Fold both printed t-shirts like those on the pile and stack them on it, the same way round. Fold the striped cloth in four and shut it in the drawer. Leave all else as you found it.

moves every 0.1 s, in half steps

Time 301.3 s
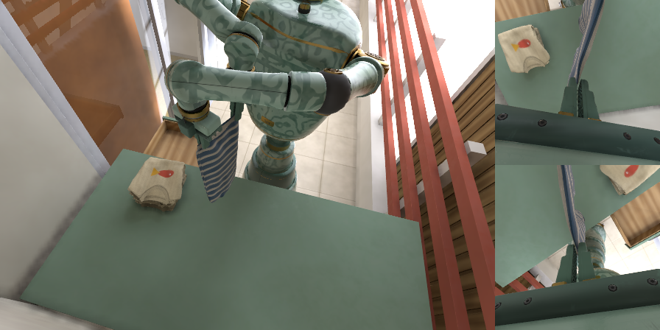C555 R500639389494600492422500563005e459569448 L480639364506599508578500437004e548590361

B505498422
B506498420
B506498417
B506499416
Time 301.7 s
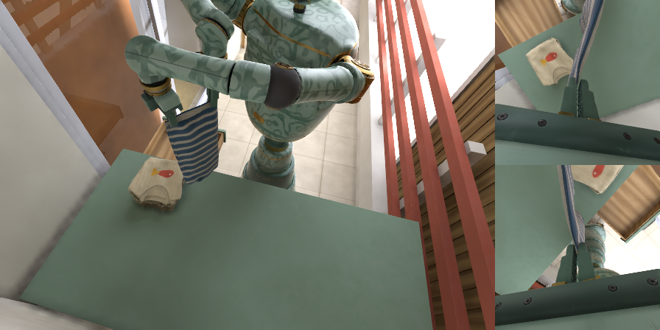C555 R482639403492600494439500580005e456569470 L456639383508599506560500420004e522590364

B506499416
B506498415
B506498415
B506498417
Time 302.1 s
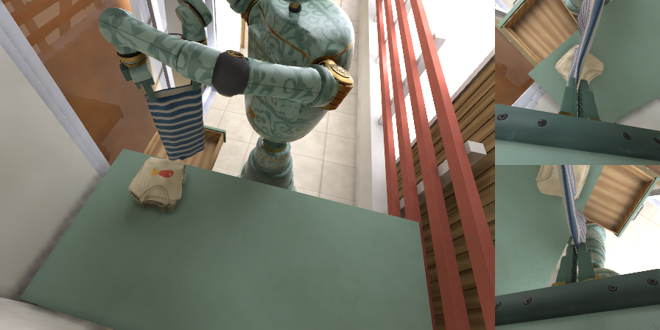C555 R470639419491600496459500591005e460569494 L440639406509599504541500409004e496590374

B506499418
B506499420
B506499423
B506498426
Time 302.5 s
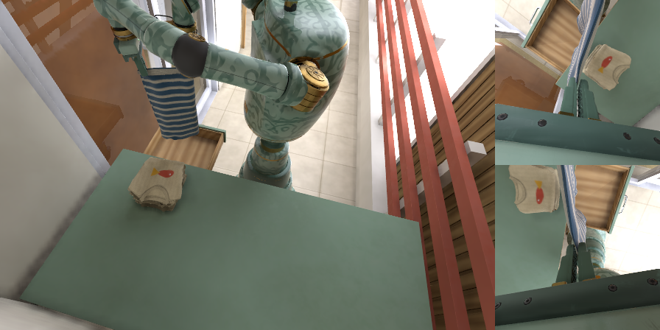C555 R459639443490600498485500599005e468569514 L427639438510599502515500401004e475590389

B505498429
B505499433
B505499438
B504499443
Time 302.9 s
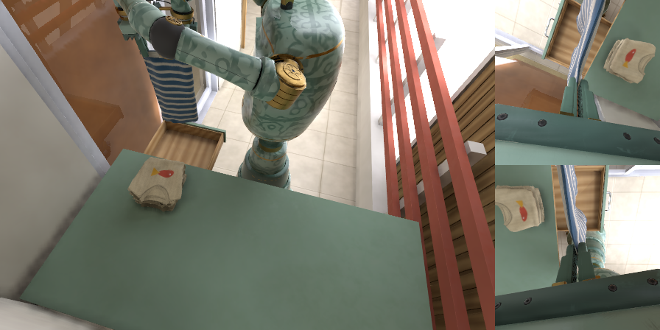C555 R455639462490600500506500600005e479569530 L423639464510599499494500400004e460590406

B504499447
B503499453
B503499459
B502500466
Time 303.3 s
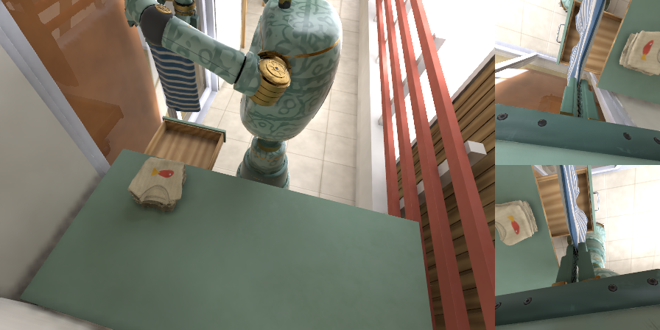C555 R455639474490600502519500598005e489569539 L423639480510599498481500402004e452590419

B502500472
B502500479
B501500486
B501500493
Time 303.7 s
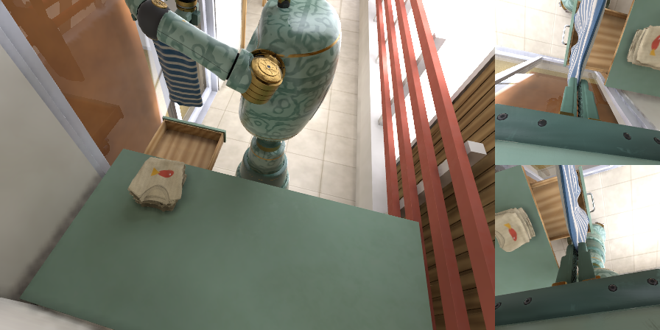C555 R456639481491600502527500596005e494569543 L424639490510599497473500404004e449590426

hold
hold
hold
hold
